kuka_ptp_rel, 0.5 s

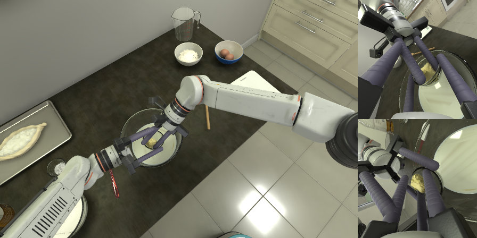R joints 94 12 68 56 139 68 108, 711 127 162, -16 76 -63, 91 -13 -39, 39. L joints 105 40 40 80 55 -61 38, 717 107 180, 20 -96 -18, -87 -9 -49, 85. Torso joints 698. Camera 459 101 762, 44 -15 -89, -37 -93 -3

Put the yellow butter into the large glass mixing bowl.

R: PTP_REL {A1 -0.99, A2 0.43, A3 1.03, A4 -0.14, A5 0.86, A6 0.02, A7 -1.10}
R: GRIP(38.4)
L: GRIP(75.6)
